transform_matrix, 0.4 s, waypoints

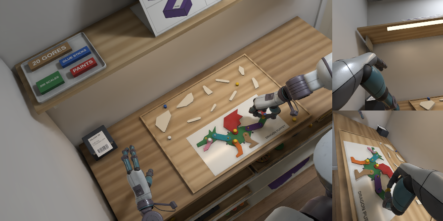R 488 -283 52, 0 0 -100, 86 51 0, 3, tips 24 40 133, 27 73 135, 9 54 86. L 662 268 170, 74 -54 -40, -53 -9 -85, 119, tips 22 14 152, 30 -130 154, 6 -130 154. Base. Camera 26 432 1402, 50 -27 -83, -65 -74 -16
right matrix: -0.509 0.861 0.004 0.488 0.861 0.509 -0.002 -0.283 -0.004 0.003 -1.000 0.052; gripper: 0.003; thumb: 0.024 0.040 0.133; index: 0.027 0.073 0.135; middle: 0.009 0.054 0.086
left matrix: -0.419 -0.525 0.740 0.662 -0.837 -0.092 -0.539 0.268 0.351 -0.846 -0.401 0.170; gripper: 0.119; thumb: 0.022 0.014 0.152; index: 0.030 -0.130 0.154; middle: 0.006 -0.130 0.154
base: 0.000 0.000 0.000

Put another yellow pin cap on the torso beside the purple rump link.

right matrix: -0.567 0.824 0.006 0.511 0.824 0.567 0.006 -0.213 0.001 0.008 -1.000 0.042; gripper: 0.001; thumb: 0.025 0.042 0.133; index: 0.027 0.072 0.135; middle: 0.009 0.054 0.085
left matrix: -0.420 -0.524 0.740 0.661 -0.837 -0.092 -0.540 0.268 0.351 -0.847 -0.400 0.170
